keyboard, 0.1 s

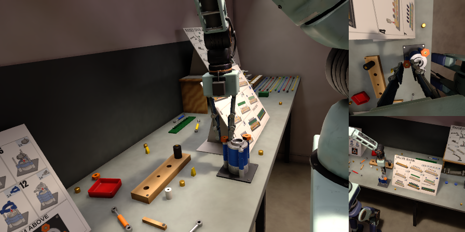R 119 283 646, 1 100 -1, 94 -1 -34, 24. Base. Camera 411, -4 31 95, 99 12 0

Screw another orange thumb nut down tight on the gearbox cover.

> e11 x15
